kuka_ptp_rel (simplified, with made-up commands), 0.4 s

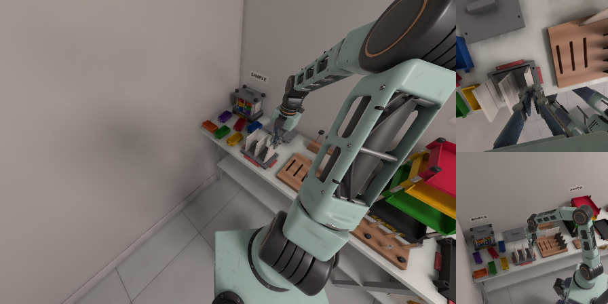R joints 38 29 27 106 -13 52 -138, 467 -118 105, -5 6 -100, -73 -68 0, 6. Torso joints 339. Base. Camera -4 131 647, 63 -4 -78, -6 -100 0

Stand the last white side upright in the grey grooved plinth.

PTP_REL {A1 -0.72, A2 -0.24, A3 -0.65, A4 1.16, A5 -1.00, A6 -1.97, A7 1.26}
GRIP(0.0)
